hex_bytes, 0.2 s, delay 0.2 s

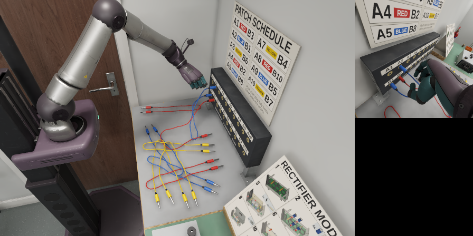R 105 619 883, 38 91 18, 57 -7 -82, 9, tips 17 30 107, 18 64 108, 7 44 73, -10 41 64, -22 39 58. Base. Camera 836, -1 69 73, 100 1 0

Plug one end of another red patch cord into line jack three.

7636E983686E89B506E788008008008008008008008008008008008007FF7FF80E800800800
